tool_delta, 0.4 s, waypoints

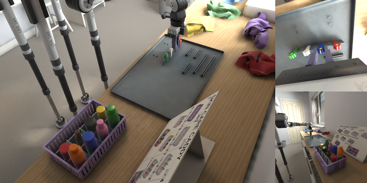R 166 717 1010, 0 100 0, 54 0 84, 21. Base. Camera 1554, -3 73 69, 100 5 0

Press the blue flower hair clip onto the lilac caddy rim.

R501488449500500500479
